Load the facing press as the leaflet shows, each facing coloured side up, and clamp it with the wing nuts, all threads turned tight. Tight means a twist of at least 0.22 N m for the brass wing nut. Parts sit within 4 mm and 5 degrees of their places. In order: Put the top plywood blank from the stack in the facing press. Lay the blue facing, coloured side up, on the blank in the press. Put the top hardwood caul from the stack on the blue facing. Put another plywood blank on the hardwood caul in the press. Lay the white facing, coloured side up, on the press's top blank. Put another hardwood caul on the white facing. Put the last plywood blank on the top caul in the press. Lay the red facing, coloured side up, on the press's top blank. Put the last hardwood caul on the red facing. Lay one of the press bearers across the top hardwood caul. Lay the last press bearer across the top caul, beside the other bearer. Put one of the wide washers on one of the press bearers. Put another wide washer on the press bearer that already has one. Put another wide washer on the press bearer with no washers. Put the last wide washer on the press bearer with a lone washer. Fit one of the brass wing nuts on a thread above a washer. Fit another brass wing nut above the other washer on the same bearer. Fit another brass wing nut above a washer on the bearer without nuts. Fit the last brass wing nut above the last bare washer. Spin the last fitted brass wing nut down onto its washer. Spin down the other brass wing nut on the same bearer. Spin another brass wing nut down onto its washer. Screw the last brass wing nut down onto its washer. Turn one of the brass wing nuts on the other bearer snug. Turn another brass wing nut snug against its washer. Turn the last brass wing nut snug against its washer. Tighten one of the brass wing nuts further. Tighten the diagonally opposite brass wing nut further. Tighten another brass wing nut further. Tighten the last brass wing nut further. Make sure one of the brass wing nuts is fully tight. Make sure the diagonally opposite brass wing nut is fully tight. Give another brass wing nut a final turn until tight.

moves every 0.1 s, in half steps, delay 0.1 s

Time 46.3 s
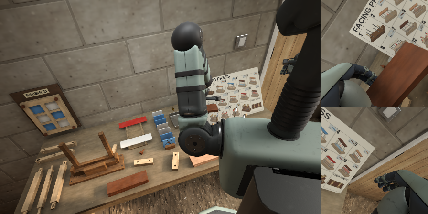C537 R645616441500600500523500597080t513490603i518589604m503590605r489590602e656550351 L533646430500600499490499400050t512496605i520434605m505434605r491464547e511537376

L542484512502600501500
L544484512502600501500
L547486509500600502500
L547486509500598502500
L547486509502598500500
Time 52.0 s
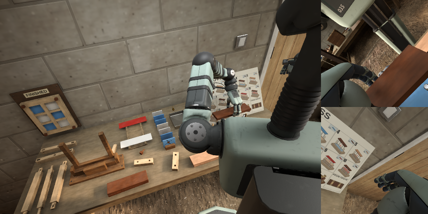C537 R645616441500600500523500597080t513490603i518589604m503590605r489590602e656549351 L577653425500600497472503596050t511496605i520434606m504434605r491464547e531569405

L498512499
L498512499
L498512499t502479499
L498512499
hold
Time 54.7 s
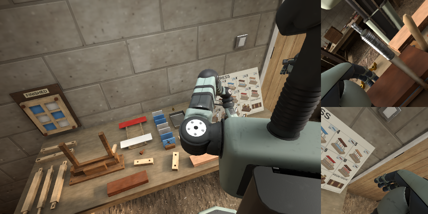C537 R645616441500600500523500597080t513490603i518589604m503590605r489590602e656549351 L576682424498600495471504596053t512499605i520432606m504432605r491464547e538590409

L497428497t500502500i500497500m500497500
L497404497t500505500i500493500m500493500r500501503
L495394495t500503500i500491500m500491500r500501504
L492400492m501493500r500501505
L481418482t500499500r500501505
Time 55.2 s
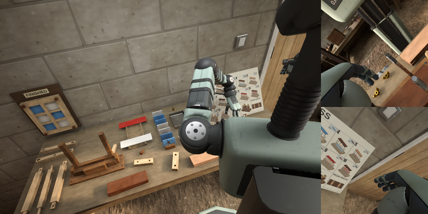C537 R645616441500600500523500597080t513490603i518589604m503590605r489590602e656549351 L576660424498600496471504596065t512502605i520424606m505425605r491465550e534576407

L470440470t500498500r500501504
L457464457502500500500t500497500e473438472
L443484442
L427508427502502500500r500500501
L418528417501502498500
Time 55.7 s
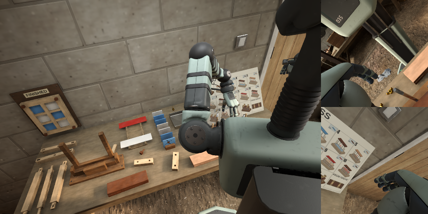C537 R645616441500600500523500597080t513490603i518589604m503590605r489590602e656549351 L566649414499600497471503596064t512499605i520423606m505422605r491466555e527558399

L415546413501502498500
L415556413502502500500
L419564419502502500500
L427572427
L443578444502500500500
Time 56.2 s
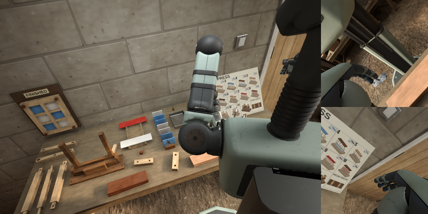C537 R645616441500600500523500597080t513490603i518589604m503590605r489590602e656550351 L545663392500600499473501596064t512499605i520423606m505422605r491466556e531551391

L462578462
L481564480
L494546491
L499524496
L499508496
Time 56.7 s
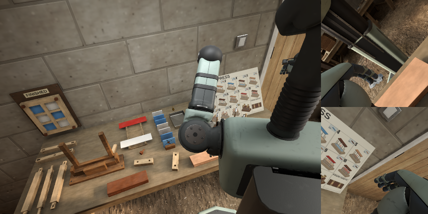C537 R645616441500600500523500597080t513490603i518589604m503590605r489590602e656550351 L538679385500600500473500596064t512499605i520423606m505422605r491466556e535562399

hold
hold
L502514501
L505530503500498498500
L504542501
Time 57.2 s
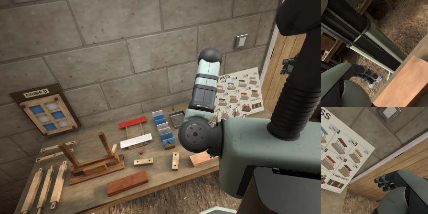C537 R645616441500600500523500597080t513490603i518589604m503590605r489590602e656549351 L538682385500600500473500596064t512499605i520423606m505422605r491466556e535564400

L502546501
L500540498
L500528498
L500514498
hold
